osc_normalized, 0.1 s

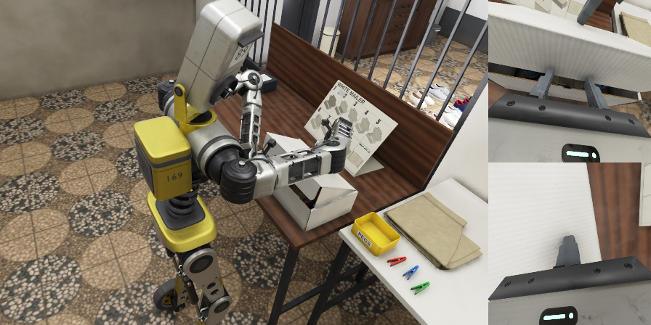R 575 2 949, 1 31 -95, 100 -2 1, 0. L 402 12 940, 81 -1 -58, -1 -100 0, 60. Base. Camera -298 -746 1824, 43 63 -64, 86 -50 8

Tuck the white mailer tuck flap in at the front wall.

[-0.005, 0.003, -0.009, 0.000, 0.000, 0.000, 0.99, 0.000, 0.000, -0.015, 0.000, 0.061, 0.000, -0.09, 0.000, 0.000, 0.000]
